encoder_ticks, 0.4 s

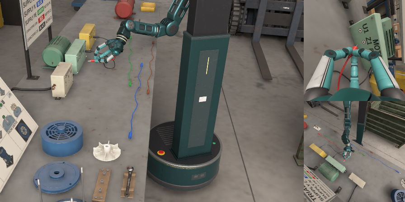R joints -100 20 85 24 -66 57, -22 588 66, 13 83 -55, 88 15 44, 3, tips 0 -14 152, 2 1 148, -11 7 152. Torso joints 713. Base. Camera -1762 945 815, 81 -32 -49, -34 -94 5
914,2281,3010,2322,1295,2702,3,0,-14,152,2,1,148,-11,7,152,713,0,0,2048

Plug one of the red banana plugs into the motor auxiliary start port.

870,2313,2947,2204,1396,2882,0,0,-6,148,1,0,147,0,0,146,713,0,0,2048
